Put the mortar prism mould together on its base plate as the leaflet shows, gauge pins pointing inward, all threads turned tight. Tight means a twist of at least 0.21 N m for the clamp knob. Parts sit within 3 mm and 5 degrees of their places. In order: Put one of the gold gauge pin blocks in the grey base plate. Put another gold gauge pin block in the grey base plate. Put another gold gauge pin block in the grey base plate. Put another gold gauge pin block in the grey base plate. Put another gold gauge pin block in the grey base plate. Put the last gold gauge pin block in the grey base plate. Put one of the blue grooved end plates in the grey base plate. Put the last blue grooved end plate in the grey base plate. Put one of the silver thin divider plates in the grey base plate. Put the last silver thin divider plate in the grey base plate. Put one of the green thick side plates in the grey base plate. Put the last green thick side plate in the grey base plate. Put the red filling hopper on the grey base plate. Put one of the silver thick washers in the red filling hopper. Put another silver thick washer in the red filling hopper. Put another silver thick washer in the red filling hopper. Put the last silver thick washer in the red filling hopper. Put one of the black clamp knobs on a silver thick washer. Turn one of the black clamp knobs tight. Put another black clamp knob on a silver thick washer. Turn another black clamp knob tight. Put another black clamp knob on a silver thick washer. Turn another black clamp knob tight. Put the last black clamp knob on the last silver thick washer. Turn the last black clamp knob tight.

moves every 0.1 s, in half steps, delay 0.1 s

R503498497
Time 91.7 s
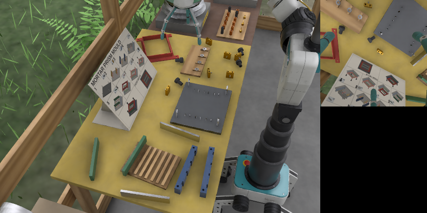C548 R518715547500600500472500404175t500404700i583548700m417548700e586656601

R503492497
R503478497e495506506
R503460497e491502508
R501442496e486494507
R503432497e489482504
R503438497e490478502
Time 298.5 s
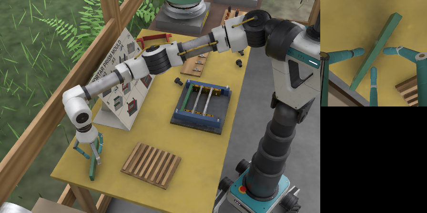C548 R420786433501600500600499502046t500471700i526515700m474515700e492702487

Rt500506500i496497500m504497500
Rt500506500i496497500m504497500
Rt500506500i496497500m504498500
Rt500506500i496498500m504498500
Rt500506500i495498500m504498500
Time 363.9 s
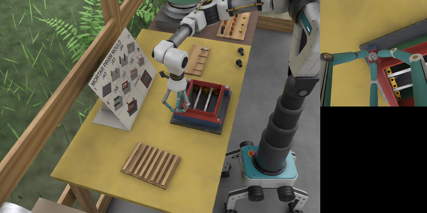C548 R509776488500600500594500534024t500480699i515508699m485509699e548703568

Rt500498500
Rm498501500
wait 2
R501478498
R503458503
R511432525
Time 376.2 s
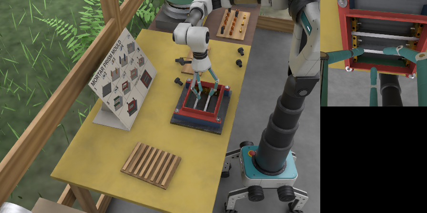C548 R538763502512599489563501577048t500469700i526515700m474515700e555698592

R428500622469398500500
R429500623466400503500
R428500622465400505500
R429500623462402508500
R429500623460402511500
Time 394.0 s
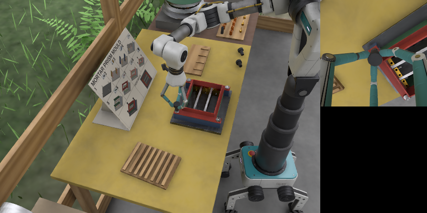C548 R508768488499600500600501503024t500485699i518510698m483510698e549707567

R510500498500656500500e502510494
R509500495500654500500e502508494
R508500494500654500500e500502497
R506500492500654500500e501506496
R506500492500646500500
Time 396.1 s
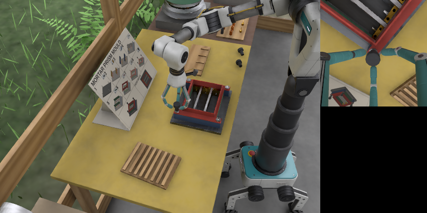C548 R509768488500600501480501402040t500474699i522513699m477513699e551712564

R503498500500474500500
R501498498500426500500
R501498498500384500500
R501498498500360500500
R503498500500352500500
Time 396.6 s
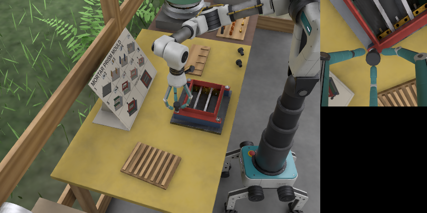C548 R509768488499600501522501403041t500473700i523513699m477513699e550710565

R501496498500348500500
R503498497501348498500
R501498498501346498500
R501498498501346498500
R501498498498346499500
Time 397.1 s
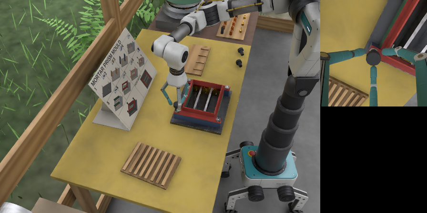C548 R509768488500600501597500474041t500473700i523513699m477513699e548704567

R503498500498348499500
R503498497500348500500
R503498497500348500500
R503498497500346500500
R503498497501346498500e497486500
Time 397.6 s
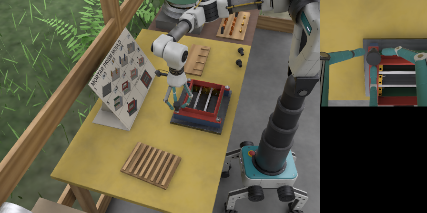C548 R509768488500600500567500574041t500473700i523513699m477513699e547699568

R503498500501346498500
R503498497500348500500
R503498497500348500500
R501498498500348500500
R501496498501346498500
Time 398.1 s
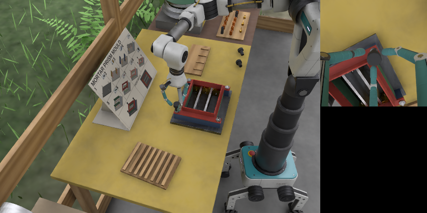C548 R509768488500600501465499594041t500473700i523513699m477513699e546695568

R501498498501346498500
R503498497501346498500
R503498497500348500500
R504498498501348498500
R501498498500348497500
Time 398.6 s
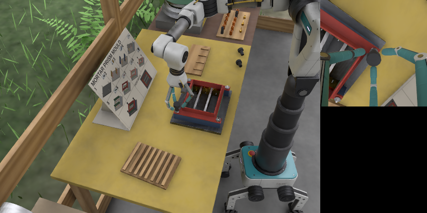C548 R509768488499600501401499511041t500473700i523513699m477513699e545692568

R503498497501346498500
R501498496500372500500t500505500i496498500m504498500
R503498497500420500500
Rt500505500i496498500m504498500
R501498498500488500500t500505500i496498500m504498500
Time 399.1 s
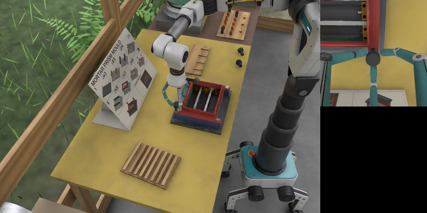C548 R509768488499600501428500431033t500477700i520512699m480512699e545689568

Rt500505500i496498500m504498500
Rt500500499i496497500m500500501
R503498497t500506498i495496498m506496498
Rt500517494i481489492m521488492
Rt500524492i474485489m528484488
hold
R503496497500526500500t500521493
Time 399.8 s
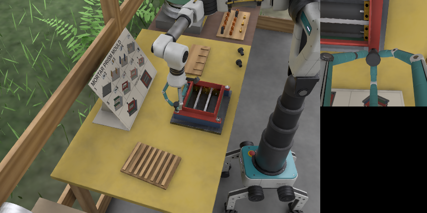C548 R509768488499600501430500429025t500481699i516509699m483510699e545689568

R503498497500574500500
R503498497500618500500i475486489e503516500
R503498497500644500500
R503498497500652500500
R503498497500654500500t500522493i473485488m528481487
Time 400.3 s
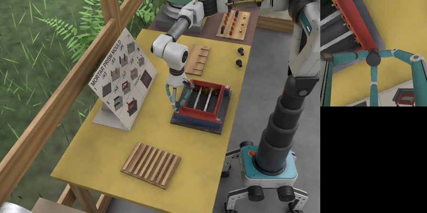C548 R509768488500600501401500486025t500482699i516509699m483511699e545691568

R503498497502656501500t500520493i475486489m526482488
R504498498502656501500
R504498498500656503500t500521493i473484488m528481487
R504498498499656502500t500524492i469482486m531479485
R504498498499656502500t500527490i465480483m534476482e506524502
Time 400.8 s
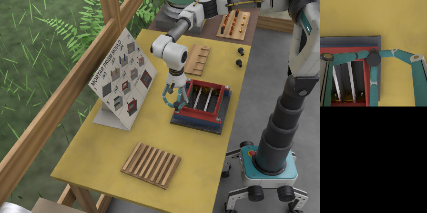C548 R509768488500600501444499583025t500482698i516510699m483511699e546693568

R504498498500656500500t500528489i463480482m536475481
R504498498500656500500
R505498497500656500500
R505498497499656502500
R505498497502656501500
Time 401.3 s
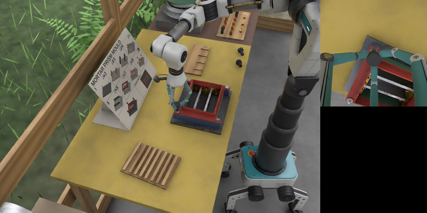C548 R508768488500600500549500587025t500482698i516509699m484511699e547698568

R505496497502656501500
R505498494500656500500
R505498494499656502500e508530496
R505498494499656502500i462482481m535475481
R505498494502656501500
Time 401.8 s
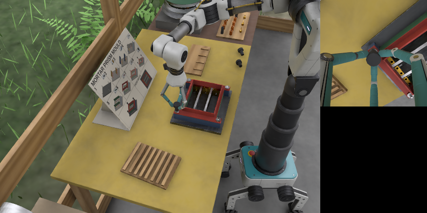C548 R509769488500600500600500494024t500482698i516509699m484511699e548702568

R504498495502654501500
R502498494500654500500
R502496494499656502500
R502498494499656502500
R502498494500656503500
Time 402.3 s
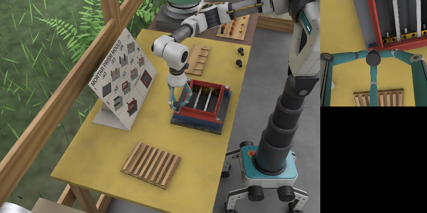C548 R509769488500600500539500408024t500481698i515510699m483510699e549707566

R501496496502630501500i464480482
R501496496500582500500
R501496496500538500500
hold
hold
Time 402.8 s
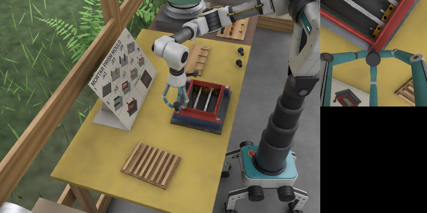C548 R509769488500600501471500404024t500481698i515510698m483510699e551711564

hold
Rt500522493i473485488m528482487
Rt500508498i491495497m510494497
Rt500499500i501500500m499500500
Rt500499500i501501500m499501500
R501498498t500499500i501501500m499501500
Rt500499500i501501500m499501500
Rt500496500i504503500m497502500
Rt500495500i505503500m496502500
Ri505502500m497502500
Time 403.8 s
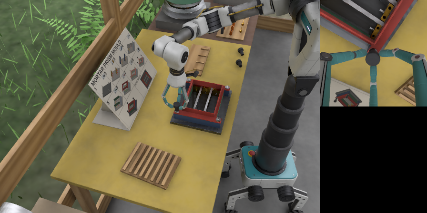C548 R509768488500600500471500404033t500476699i518511699m480511699e551711564

Rt500499500
R504498498500492500500
R503498497500450500500
R501498498500404500500
R501498498500368500500
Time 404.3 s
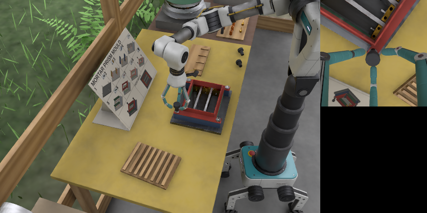C548 R509769487500600500478500402041t500473699i523513699m477513699e551711565

R501498498500352500500e492478509
R503498497500346500500
R503498497500344500500
R501498498500344500500
R503498500501344498500
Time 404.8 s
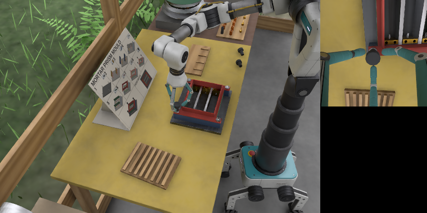C548 R509769487500600500571500430041t500473699i523513699m477513699e549706567

R503498500500344500500
R503498500500344500500
R501498498500344500500
R501498498500344500500
R503496497500346500500
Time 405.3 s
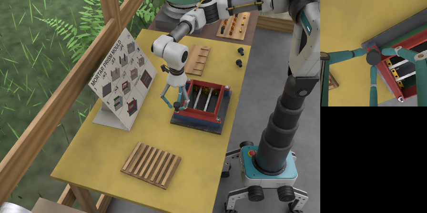C548 R509769488500600500594500533041t500473699i523513699m477513699e548701568

R503498497500346500500
R503496497500344500500
R501498498501344498500
R501498498501344498500
R503498497501344498500
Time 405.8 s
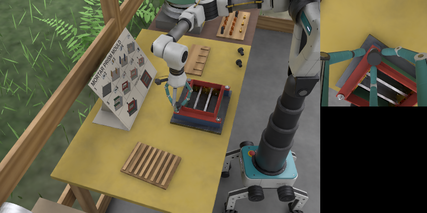C548 R509768488500600500512500599041t500473699i523513699m477513699e546696568

R503498497500344500500e499492502
R503498497500344500500
R501498498500344500500
R501498498501344498500
R503498500501344498500
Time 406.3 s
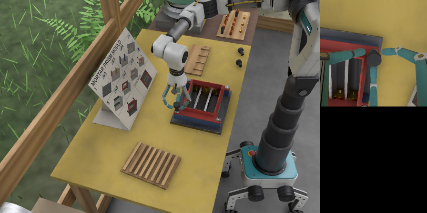C548 R509768487500600501416499554041t500473699i523513699m477513699e546693568

R503498497501344498500
R503498497500344497500
R501498498500354500500t500502500i499499500m502499500
R501498498500394500500t500504500i497498500m504498500
R503498500500442500500t500504500m504498500
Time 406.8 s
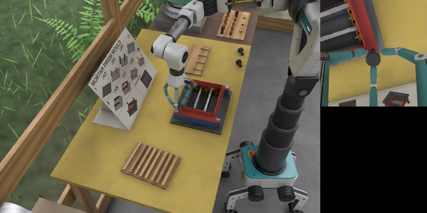C548 R509768487500600501414500449040t500474699i523513699m477513699e545690568

Rt500504500i497498500m504498500
Rt500504500i497498500m504498500
Rt500504500i497498500m504497500
Rt500499500i497498501m500500499
Ri497498501
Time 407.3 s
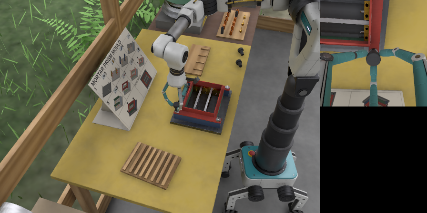C548 R509768488499600501429500429029t500479700i518510699m481511700e545689568

Rt500506498i494497498m508495497
Rt500518495i481489492m522487493
R501498498500508500500t500523492i474485488m529483489
R503498497500548500500
R503498497500596500500
R503498497500632500500i474487489
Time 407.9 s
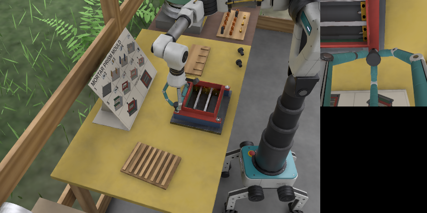C548 R509769488500600501420500440025t500481698i517508699m484511699e545690568

R503498497500650500500
R503498497500654500500
R503498497502656501500e504520498
R503498497502656501500
R503498497502656501500
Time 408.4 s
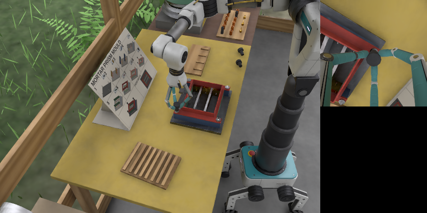C548 R509769488500600501408500540025t500482698i517509699m484511699e546692568

R503498497499656502500i471487487m528480487
R503498497499656502500t500523492i467485485m531478485
R504498498499656502500t500520493i471487487m528480487
R504498498500656500500t500523492i468485486m531478485
R504498498500656500500t500526490i464483483m535476482
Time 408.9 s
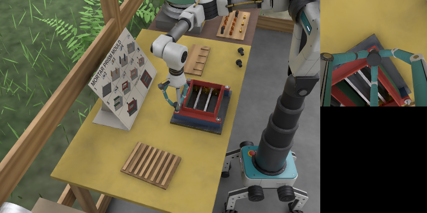C548 R509769488500600500496500600025t500482698i517509699m484511699e546696568

R504498498500656500500t500528490i462482482m536475481
R505498497502656501500
R505498497502656501500e507526498
R505498497502656501500i462483482
R504498495499656502500
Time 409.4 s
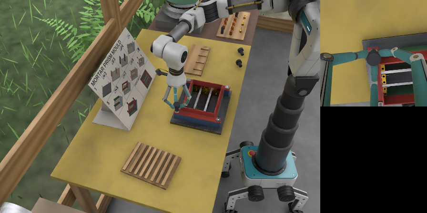C548 R509769488500600500588500548025t500482698i517508699m484511699e547699568

R505498497499656502500
R504498495500656503500
R504498495500656500500i461484482m535475481
R504498495500656500500
R504498495500656500500
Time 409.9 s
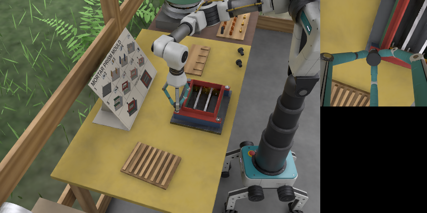C548 R509769488500600500581500442025t500481698i516508699m484511699e549704567

R504498495502656501500
R502498494502654501500e510534488
R502498494502646501500
R502498494499606502500t501528489i462485482m537475480
R501498496499560502500
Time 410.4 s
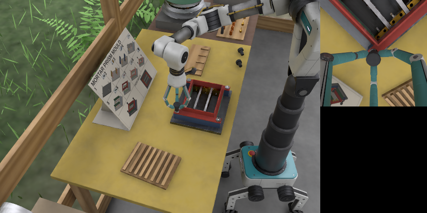C548 R509769488500600501487501401024t500481698i516509699m483510699e550710565

hold
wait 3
Rt500515495i481492493m520487492
Rt500499500i500500501m500500501
Ri501500500m499500500
Rt500499500i501501500m499501500
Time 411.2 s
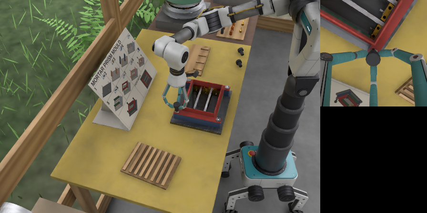C548 R509769488499600500470500405028t500479699i517509700m482510700e551712565

Rt500499499i501502499m499501499
Rt500499500i502502500m498501500
Rt500496500i505503500m496502500
Rt500495501i505503500
Rm498502500
Rt500499501m499501500
R503498500501474498500
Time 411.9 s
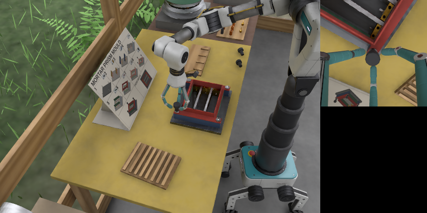C548 R509769487499600500470500404040t500473699i523513699m477513699e551712565

R504498498501426498500
R501498498500382500500
R501498498500356500500
R501498498500348500500
R504498498500346500500
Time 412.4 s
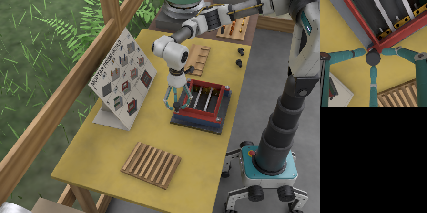C548 R509769488500600500524500403041t500473700i523513699m477513699e550709566

R503498497500344500500
R503498500500344500500
R501496498500344500500
R501498498501344498500
R503498497500344500500
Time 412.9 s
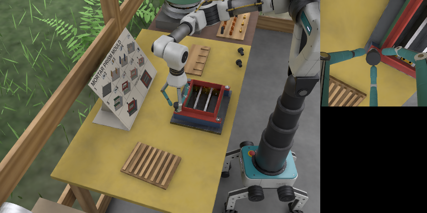C548 R509769488500600500598500478041t500473700i523513699m477513699e548703568

R503498497500344500500
R501496498500344500500
R501498498500344500500
R501498498500344500500
R503498497500344500500e497490500
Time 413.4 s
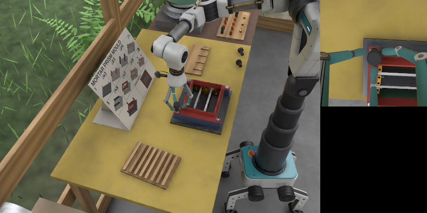C548 R509769488500600500562500578041t500473700i523513699m477513699e547698568

R503498497501344498500
R504498498501344498500
R501498498501344498500
R501498498500346500500
R501498498500346500500
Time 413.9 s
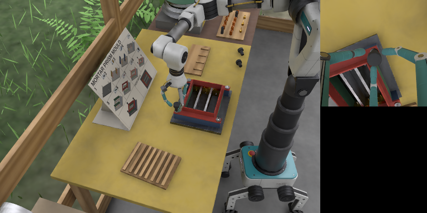C548 R509769488500600501457499590041t500473700i523513699m477513699e546695568

R503498497498344499500
R504498498501344498500
R504498498501344498500
R503498497501344498500
R501498498500344500500
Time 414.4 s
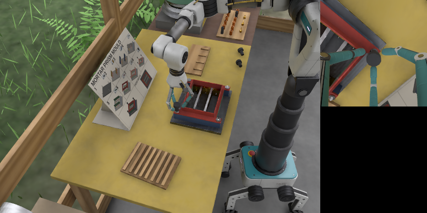C548 R509769488500600501400500502041t500473700i523513699m477513699e545691568

R501496498500370500500t500505500i497498500m504498500
R501498498500418500500
Rt500505500i497498500m504498500
Rt500505500i497498500m504498500
Rt500505500i497498501m504498501
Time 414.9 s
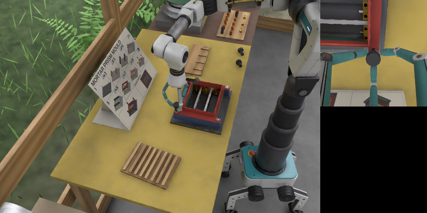C548 R509769488499600501429500430032t500478700i520512699m481511699e545689568

Rt500500499i497498500m499500500
Rt500500499i496498500
Ri495497500
Ri499499500m502499500
Rt500511497i489494496m513493496
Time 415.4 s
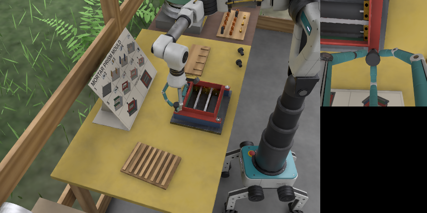C548 R509769487499600501430500429029t500478699i517509700m481511700e545689568

Rt500517495i481489492m521488493
Rt500520493i476486489m525486490
R501498498500526500500t500521492i475485488m525485489
R501498498500574500500t500521493
R501498498500618500500t500520493i475485489m524484489
R503498497500642500500
R504498498500652500500e503518500
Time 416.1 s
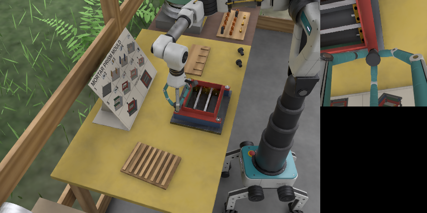C548 R509769488500600501411500455025t500481698i516509699m484511699e545690568

R504496498500654500500
R504496498502656501500t500521493i473484487m526481488
R504498498502656501500t500524492i469482485m529479486
R505498497502656501500t500527490i466480483m532477484
R505498497499656502500t500528489i464479481m534476482
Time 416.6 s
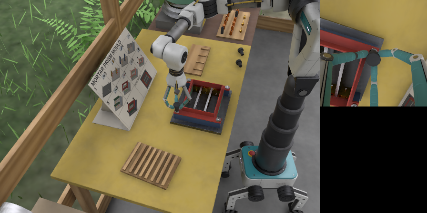C548 R508769488500600501419500559025t500481698i516509699m484511699e546693568

R505498497499656502500
R505496497499656502500i464478481e506524502
R505496497500656500500
R505498497500656500500
R504498495500656500500
